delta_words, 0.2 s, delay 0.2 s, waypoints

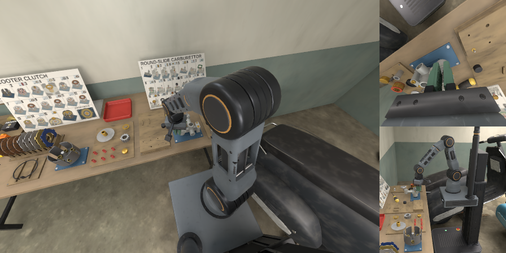R -61 554 382, 3 100 2, -100 3 8, 8. Base. Head -17 54. Camera 650, 0 80 59, 100 0 0

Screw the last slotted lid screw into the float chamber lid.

R down 7 tipaway 0 close 8 B500500501
